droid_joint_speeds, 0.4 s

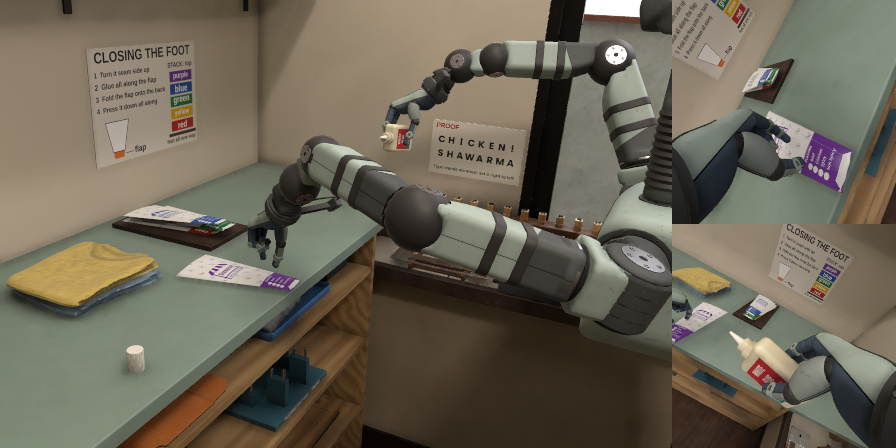R joints 158 19 23 86 13 -37 3, 581 -142 1035, 0 41 -91, 100 -1 -1, 23, tips 12 18 105, 18 54 106, 3 53 106, -11 53 103. L joints 108 29 80 59 60 -5 -74, 675 195 851, 2 0 -100, -95 31 -2, 15, tips 13 -20 104, 13 -59 105, 5 -37 63, -8 -34 55. Torso joints 536. Base. Camera 43 1083 1331, 45 -82 -35, -87 -50 4

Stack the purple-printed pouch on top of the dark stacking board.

[0.01, 0.00, 0.00, 0.01, 0.00, 0.00, 0.00, 0.90, 0.000, 0.000, 0.000, 0.000, 0.000, 0.000, 0.000, 0.000, 0.000, 0.000, 0.000, 0.000, -0.16, -0.02, -0.07, -0.05, -0.20, -0.01, -0.07, 0.81, 0.000, 0.000, 0.000, 0.000, 0.000, 0.000, 0.000, 0.000, 0.000, 0.000, 0.000, 0.000, 0.000, 0.000, 0.000, 0.000]
